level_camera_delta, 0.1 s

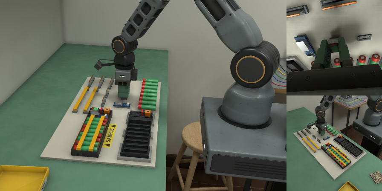R -49 523 1053, 0 100 0, 8 0 100, 19. Base. Camera 559, 2 45 89, 100 -5 0

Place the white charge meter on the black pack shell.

R500492499500500500481 B500500500
